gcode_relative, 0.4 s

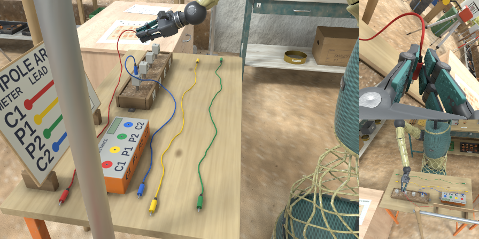R 949 -98 182, 90 14 -41, 32 -84 43, 12. Camera 435 1025 606, 25 -79 -56, -95 -30 0

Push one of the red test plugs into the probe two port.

G91 G1 X-43.2 Y73.5 Z5.1 A24.4 B-13.0 C-8.3 S0.0
